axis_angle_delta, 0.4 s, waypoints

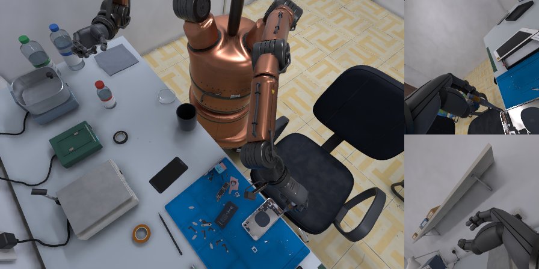R 464 -349 384, 79 60 15, 58 -80 12, 29, tips 13 18 105, 20 60 105, 5 60 105, -9 34 55. L 712 216 118, 13 23 -97, -37 -89 -26, 5, tips 7 -30 102, 18 -47 105, 5 -49 106, -8 -26 62. Camera 874 -42 793, -47 -3 -88, -13 99 3

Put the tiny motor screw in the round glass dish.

right position: 0.0 0.0 0.0; gripper: 3.0; thumb: 0.0 0.0 0.0; index: 0.0 0.0 0.0; middle: 0.0 0.0 0.0; ring: 0.0 0.0 0.0
left position: -0.1 0.1 -0.1; rotation: 0.09 -0.30 0.95 1.1; gripper: 0.0; thumb: 0.3 -0.6 -0.1; index: -0.1 0.4 -0.2; middle: 0.0 0.3 -0.1; ring: 0.0 0.0 0.0
